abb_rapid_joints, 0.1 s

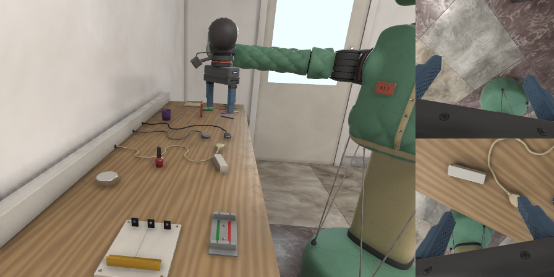R joints 93 53 -84 110 95 -98 50, 730 -252 190, -1 0 -100, 13 -99 0, 85. L joints 95 59 -86 97 93 -98 38, 803 410 196, 0 0 -100, 0 -100 0, 110. Torso joints 558. Camera 1184 386 365, -51 -79 -34, -85 53 3
T_ROB_R: MoveAbsJ [93.5,52.7,-83.6,110.0,95.1,-97.9,50.2], vmax, fine, tool0;
T_ROB_R: g_MoveTo 84.6;
T_ROB_L: MoveAbsJ [94.9,58.7,-85.5,96.5,93.3,-98.0,38.1], vmax, fine, tool0;
T_ROB_L: g_MoveTo 110.0;
Set_torso [557.6];

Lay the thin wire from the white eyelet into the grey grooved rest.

T_ROB_R: MoveAbsJ [93.5,48.2,-84.8,104.8,93.7,-96.5,42.3], vmax, fine, tool0;
T_ROB_R: g_MoveTo 75.6;
T_ROB_L: MoveAbsJ [95.0,58.7,-85.5,96.6,93.3,-98.1,38.1], vmax, fine, tool0;
Set_torso [556.5];
